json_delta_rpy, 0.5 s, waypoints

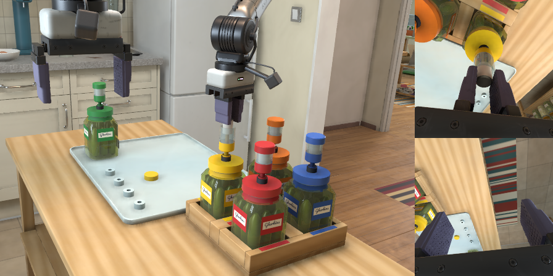R 518 10 1190, 0 0 -100, 0 -100 0, 94. L 332 363 1065, 0 0 -100, 26 -97 0, 21. Base. Camera 1127 -144 1330, -82 47 -32, 49 87 4

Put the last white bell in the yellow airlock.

{"right": {"position": {"x": -0.1, "y": 0.1, "z": 0.0}}, "left": {"position": {"x": 0.1, "y": -0.4, "z": -9.3}, "rotation": {"roll": 0.0, "pitch": -0.1, "yaw": 0.0}, "grip": 0.38}}
